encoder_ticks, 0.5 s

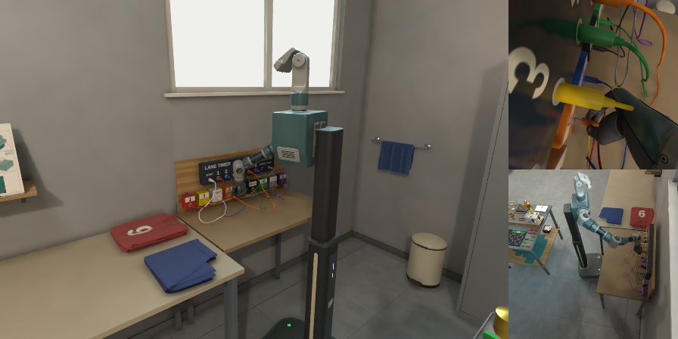R joints 63 33 -97 64 -124 61 -9, 633 -228 881, 51 29 -81, -35 -80 -50, 8, tips 11 34 124, 23 54 125, 6 59 124, -10 43 56, -22 42 51. Torso joints 886. Base. Camera -601 1145 1556, 59 -76 -26, -79 -61 0
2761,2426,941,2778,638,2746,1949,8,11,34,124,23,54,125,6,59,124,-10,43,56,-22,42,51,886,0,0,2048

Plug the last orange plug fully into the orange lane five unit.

2764,2423,943,2767,637,2742,1944,0,17,54,117,21,45,122,6,51,121,-10,43,56,-21,41,51,886,0,0,2048
